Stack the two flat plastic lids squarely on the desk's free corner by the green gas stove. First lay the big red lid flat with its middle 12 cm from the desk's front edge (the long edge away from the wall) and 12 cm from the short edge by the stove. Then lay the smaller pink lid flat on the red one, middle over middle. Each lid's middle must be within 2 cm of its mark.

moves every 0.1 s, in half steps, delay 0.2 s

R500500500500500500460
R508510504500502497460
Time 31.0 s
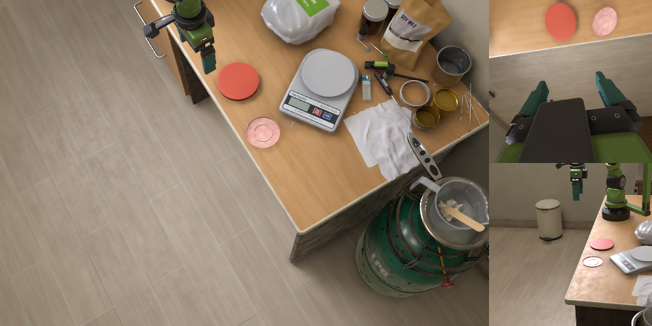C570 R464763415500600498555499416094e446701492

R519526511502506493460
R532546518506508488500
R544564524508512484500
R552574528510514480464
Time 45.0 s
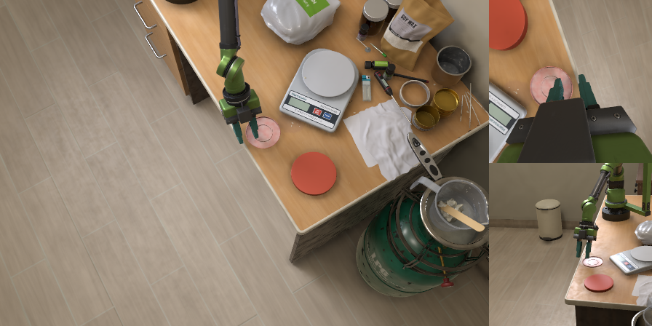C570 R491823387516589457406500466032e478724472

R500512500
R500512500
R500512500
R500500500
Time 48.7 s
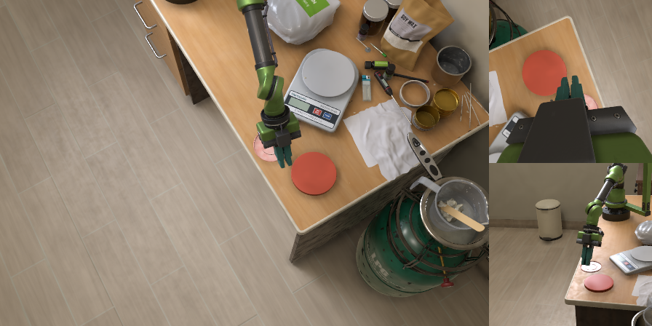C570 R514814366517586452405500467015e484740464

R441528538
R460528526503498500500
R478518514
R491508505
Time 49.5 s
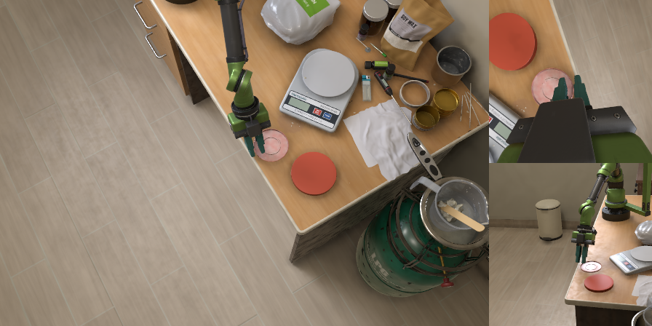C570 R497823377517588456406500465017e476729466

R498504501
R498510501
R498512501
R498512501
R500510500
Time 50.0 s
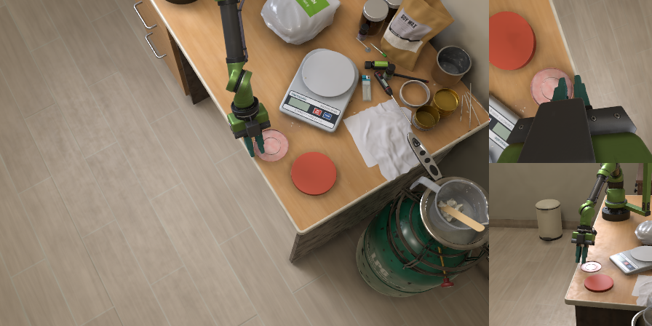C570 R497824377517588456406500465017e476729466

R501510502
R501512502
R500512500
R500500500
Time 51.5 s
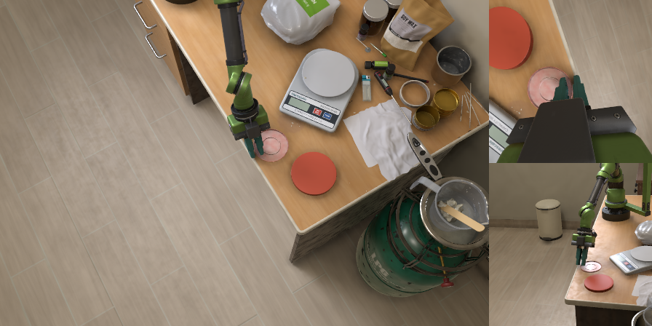C570 R497826377517588456406500465014e475730465

hold
R500500500500500500497
hold
hold
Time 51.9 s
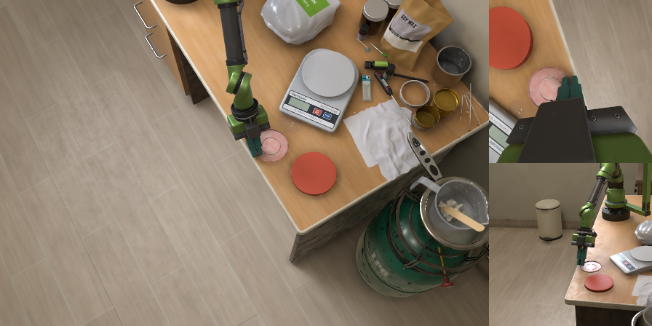C570 R497826377517588456406500465003e475730465

hold
hold
R503474498500500500507
R511448494
R531440478498502501500
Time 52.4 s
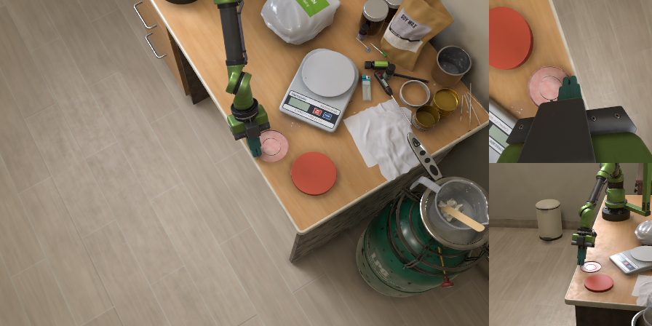C570 R497825377517588456406501465002e475730465

R550450464496502501500
R568470450493502498500
R579490442492504496500
R580502440490504497500
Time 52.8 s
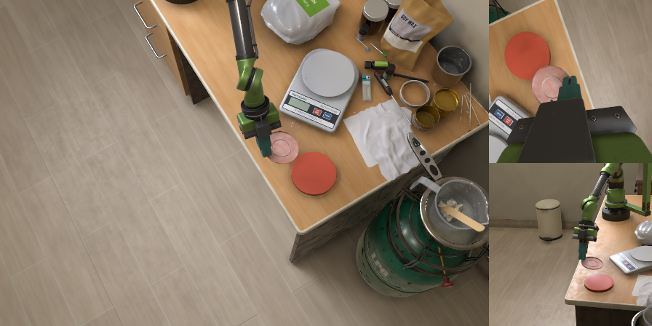C570 R505814371516587454406500466002e479730467

R575510447492502496500
R553524464
R528536478496500498500
R513536487
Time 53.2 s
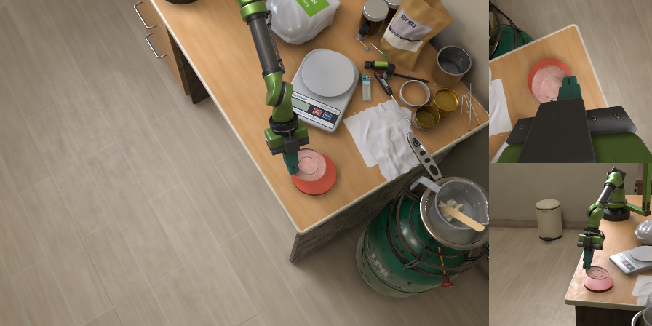C570 R520814360517585450405500468002e485748461

R505532494
R502520499
R500512500
R500504500500500500507
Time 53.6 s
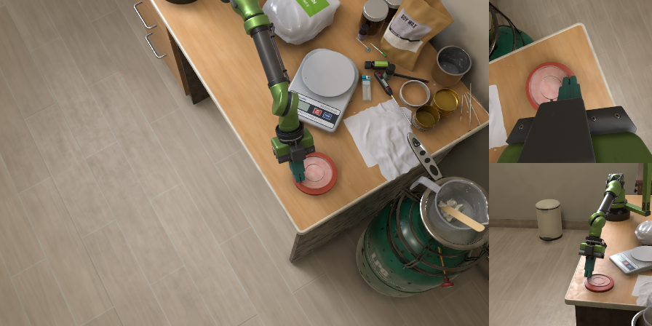C570 R524822357518584448405500468003e486757458

R500502500
hold
hold
hold
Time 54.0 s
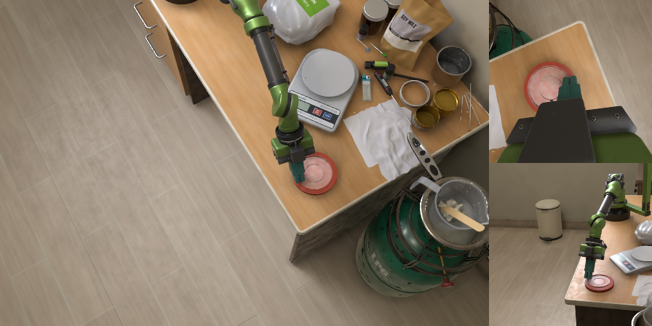C570 R524823357518584449405500468003e486758458

hold
hold
R500500500500500500517
hold
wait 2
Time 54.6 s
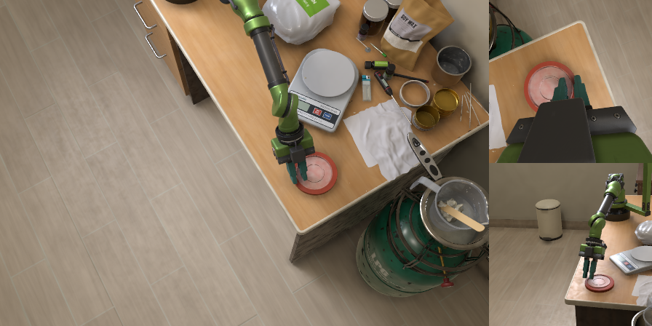C570 R524823357518584449405501468020e486758457

R500486500
R498464504
R495442516497500500500
R487432533494500499500
R484428548493500498500
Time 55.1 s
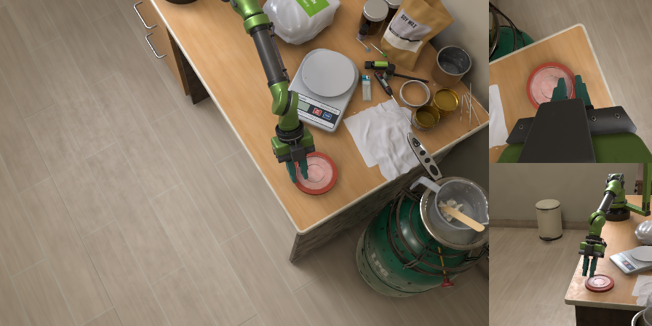C570 R524819358518584448405501468020e486755458

R480432556493502498500e483392556
R482442555493502498500e471408548
R487456543494500499500e473434536
R492474526497500500500
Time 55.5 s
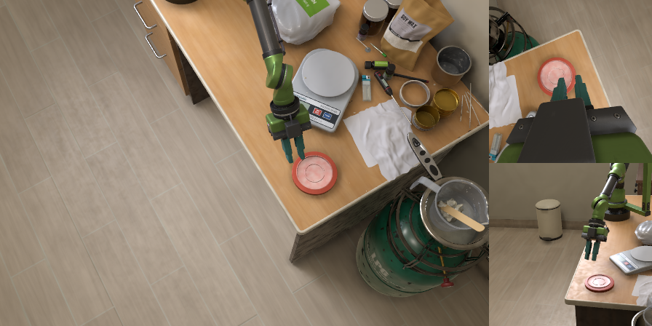C570 R521806365519581445405500468020e485734469

R496490511
R498498501500500500500
hold
hold
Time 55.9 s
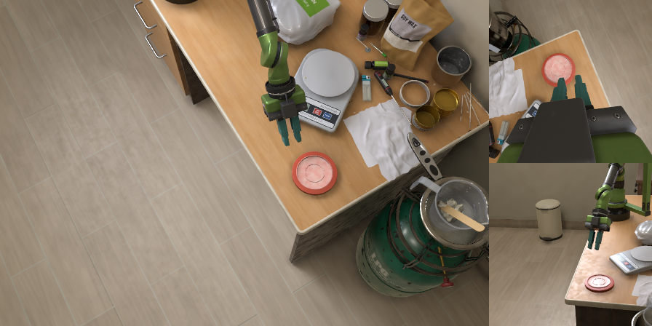C570 R519797373519579442405500469020e481724475

hold
hold
hold
hold
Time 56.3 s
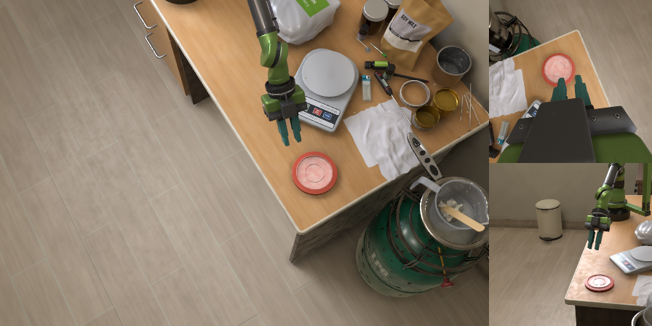C570 R519797373520579442405500468020e481724475

hold
hold
hold
hold
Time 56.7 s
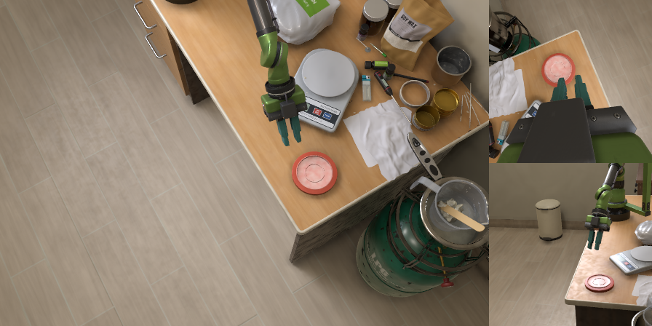C570 R519797373520579442405500469020e481724475

done
